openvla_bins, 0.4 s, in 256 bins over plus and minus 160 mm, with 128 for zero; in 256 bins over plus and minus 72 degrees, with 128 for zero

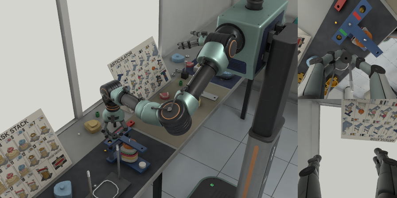R 210 -334 1948, -81 -12 57, -52 60 -61, 126, tips 0 -75 146, 12 74 147, -12 74 147. L -145 156 1504, 0 81 59, 100 0 0, 19, tips 0 18 145, 12 -20 147, -12 -18 146. Base. Camera 2019, 0 -81 -59

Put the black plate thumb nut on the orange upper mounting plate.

128 128 128 128 128 128 255 128 128 128 128 128 128 128 128 128 164 129 142 129 151 145 10 128 130 130 128 126 129 128 127 129 128 128 128
